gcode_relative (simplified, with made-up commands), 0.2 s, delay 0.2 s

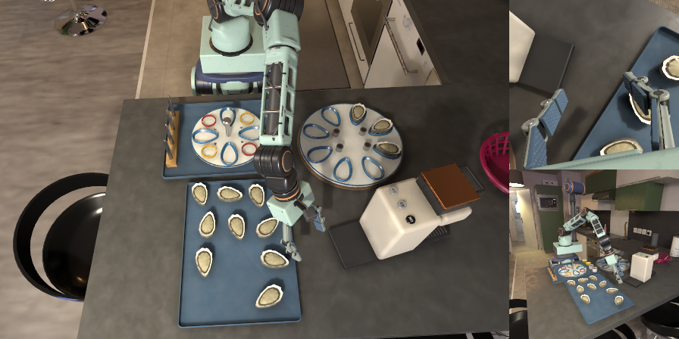R 721 199 86, 30 33 -89, 74 -67 0, 94. Base. Camera 1064 61 973, -54 1 -84, 3 100 -1

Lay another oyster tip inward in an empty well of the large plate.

G91 G1 X39.7 Y-34.0 Z-0.9 A1.3 B-1.7 C-5.0 S93.7
